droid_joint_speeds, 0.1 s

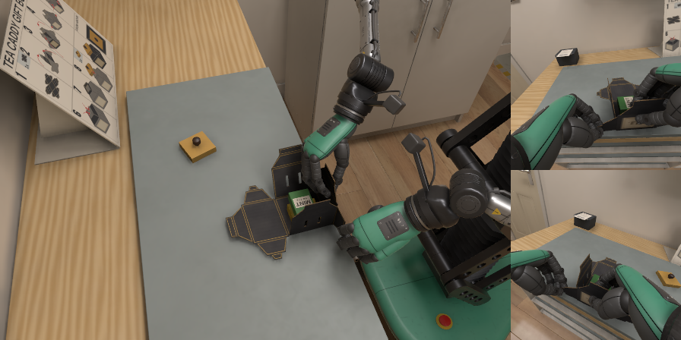R joints 57 40 -80 109 30 -51 82, 465 11 85, -4 42 -91, 100 10 0, 0, tips 16 44 122, 21 56 124, 4 56 125, -13 55 122, -28 54 109. L joints 8 34 -32 118 10 -60 73, 458 93 62, 15 -47 -87, -95 -30 0, 0, tips 15 -41 124, 21 -53 125, 4 -52 124, -12 -49 122, -27 -51 109. Torso joints 313. Base. Camera 712 455 742, -14 -62 -77, -97 25 -2

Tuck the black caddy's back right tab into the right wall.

[0.00, 0.01, 0.00, 0.00, 0.00, 0.00, 0.00, 1.00, -0.011, 0.001, -0.011, 0.000, 0.000, 0.000, 0.000, 0.000, 0.000, 0.000, 0.000, 0.000, 0.000, 0.000, 0.000, 0.10, 0.28, -0.10, -0.01, 0.62, 0.33, -0.55, 1.00, 0.000, 0.000, 0.000, 0.000, 0.000, 0.000, 0.000, 0.000, 0.000, 0.000, 0.000, 0.000, 0.000, 0.000, 0.000, 0.000, 0.000, 0.000, 0.00]
